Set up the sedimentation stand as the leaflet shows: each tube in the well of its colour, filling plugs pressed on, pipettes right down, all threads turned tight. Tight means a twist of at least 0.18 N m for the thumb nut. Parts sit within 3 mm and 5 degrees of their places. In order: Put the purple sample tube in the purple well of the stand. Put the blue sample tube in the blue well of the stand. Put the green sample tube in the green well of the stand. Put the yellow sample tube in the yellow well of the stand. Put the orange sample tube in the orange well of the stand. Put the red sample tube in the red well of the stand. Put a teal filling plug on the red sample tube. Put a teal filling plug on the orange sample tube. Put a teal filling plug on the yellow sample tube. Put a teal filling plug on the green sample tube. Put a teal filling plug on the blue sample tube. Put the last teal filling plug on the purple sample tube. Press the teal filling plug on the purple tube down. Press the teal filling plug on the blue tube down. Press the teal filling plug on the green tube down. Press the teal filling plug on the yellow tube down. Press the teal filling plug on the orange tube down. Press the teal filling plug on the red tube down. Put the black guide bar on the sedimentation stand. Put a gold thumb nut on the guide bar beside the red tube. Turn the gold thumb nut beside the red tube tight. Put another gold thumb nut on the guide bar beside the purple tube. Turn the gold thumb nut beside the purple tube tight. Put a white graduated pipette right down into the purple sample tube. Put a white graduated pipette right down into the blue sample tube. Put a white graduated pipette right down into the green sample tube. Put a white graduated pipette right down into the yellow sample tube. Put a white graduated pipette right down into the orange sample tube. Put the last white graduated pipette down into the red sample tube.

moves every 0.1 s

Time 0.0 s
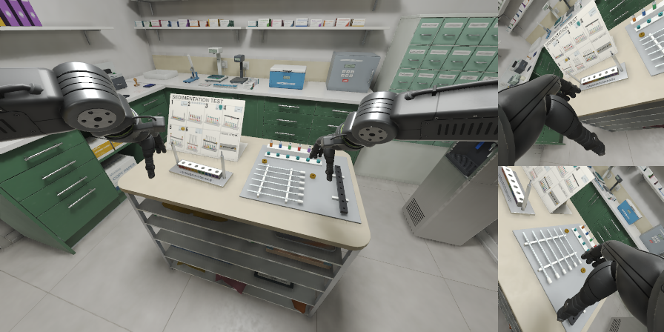C538 R550575349500600500486500599080t513490603i518589604m503590605r489590602l476588586e604510273 L445563338500600500514500401081t513510603i518411604m503410605r489410602l476412586e393517262 E492537

R500499499 L500499499
hold
Li501500500r500509501l500502501
Lm501500500r500536496l502520506
Li502500500m502500500r502554473l505545497
Lr502543457l506551473
Lr502520462l503532461
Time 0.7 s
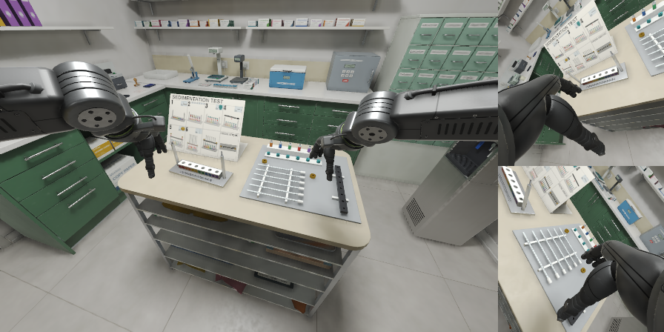C538 R550575349500600500486500599080t513490603i518589604m503590605r489590602l476588586e604510273 L445563338500600500514500401081t513510603i520411604m505410605r491464577l481458582e393517262 E492537

Lr501503481l501510471
Ll500500486
Lr500499496l501499495
B503499496
B510495487
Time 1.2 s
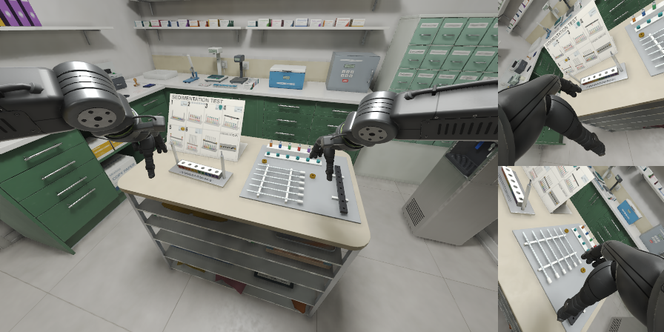C538 R550575349500600500486500599080t513490603i518589604m503590605r489590602l476588586e604510274 L446563338500600500514500401081t513511603i520411604m505410605r492466556l482467550e393517263 E492537

B520489474
B529484462
B538480451
L503501502 B544476442
B549472435
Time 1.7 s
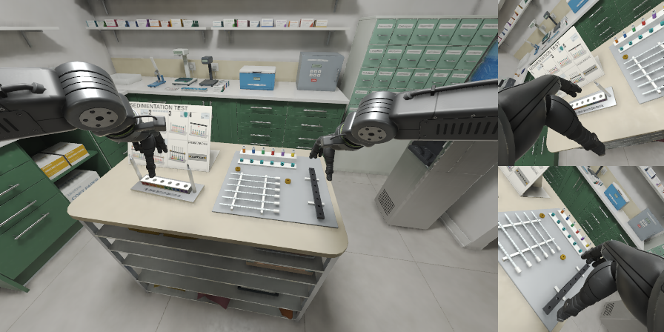C538 R550576349500600500486500599080t513490603i518589604m503590605r489590602l476588586e605510274 L446563338500600500514500401081t513511603i520411604m505410605r492466556l482467550e394517263 E492537

B551470431
B552470430
B551471432
B548473436
B542476443
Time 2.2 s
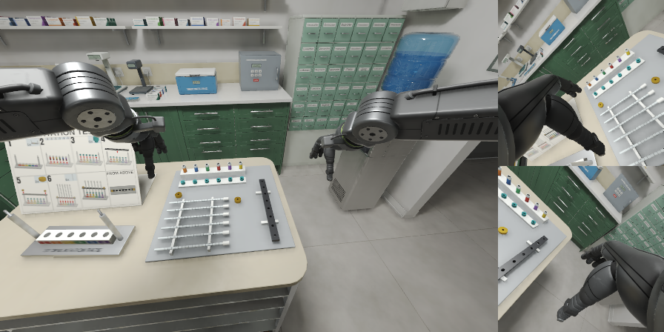C538 R550576348500600500486500599080t513490603i518589604m503590605r489590602l476588586e604510272 L445563337500600500514500401081t513511603i520411604m505410605r492466556l482467550e393517261 E492537

B536480452
B528485463
B519491475
B509496488
hold
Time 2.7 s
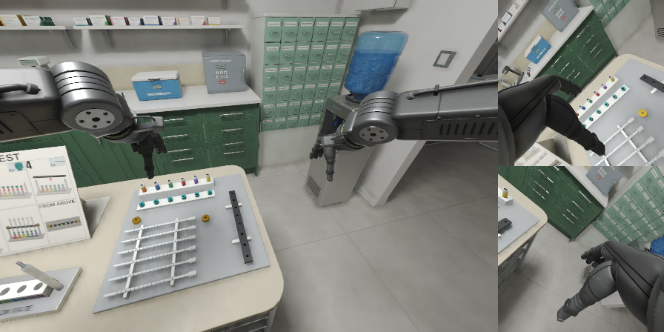C538 R550576348500600500486500599080t513490603i518589604m503590605r489590602l476588586e604510271 L445563337500600500514500401081t513511603i520411604m505410605r492466556l482467550e392517260 E492537

hold
hold
hold
hold
hold
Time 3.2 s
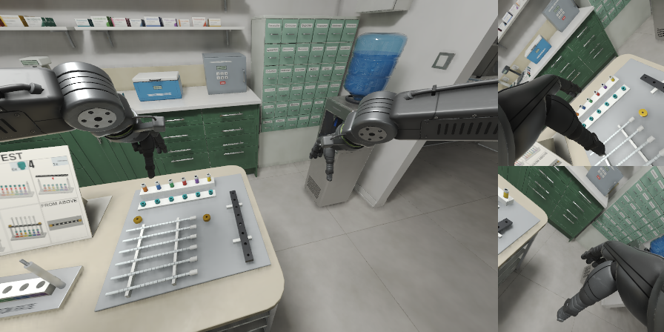C538 R550576349500600500486500599080t513490603i518589604m503590605r489590602l476588586e604510273 L445563338500600500514500401081t513511603i520411604m505410605r492466556l482467550e393517262 E492537

hold
hold
E505501
E526505
E558511
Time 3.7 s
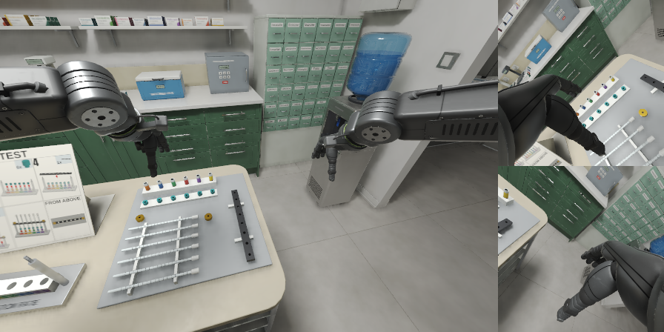C538 R553575347500600500488500599080t513490603i518589604m503590605r489590602l476588586e605510270 L449563339500600500512500401081t513511603i520411604m505410605r492466556l482467550e394517265 E493538

E590517
E609521
E611522
E593518
E561512
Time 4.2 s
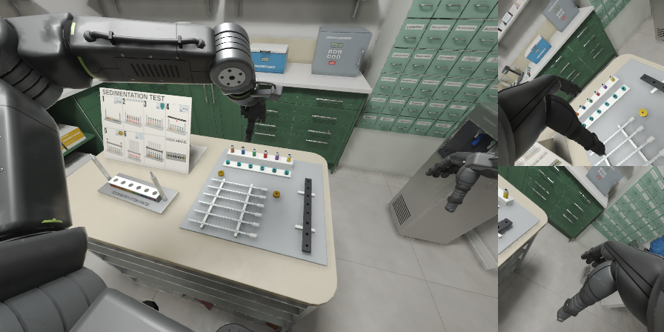C544 R606573306500600500539500592080t513490603i518589604m503590605r489590602l476588586e612508214 L511561351500600500461500408081t513511603i520411604m505410605r492466556l482467550e426515314 E523544

hold
hold
hold
hold
hold
hold
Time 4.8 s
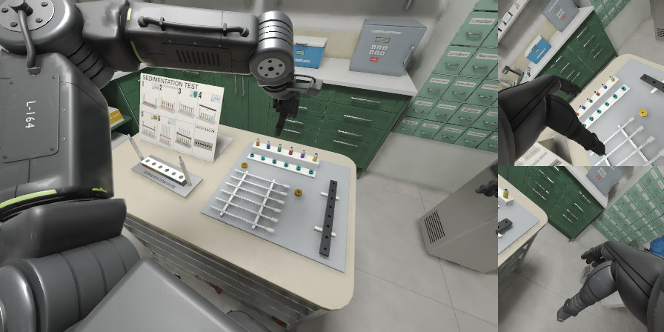C545 R613573295500600500549500587080t513490603i518589604m503590605r489590602l476588586e610507202 L524561350500600500451500413081t513511603i520411604m505410605r492466556l482467550e436514322 E529545

R501499490500505500500 L503505504500501500500t500498501i500505501m500502500
R503498480500510500500 L508511510500503500500t500493501i500510501m500508500
R506496467500516500500 L514519518500505500500t500489501i500514501m500512500
R508495459500521500500 L519525524500507500500t500488501i500512500m500512500
R509494454500524500500 L524532531501509500500t500488500i500511500m500512500
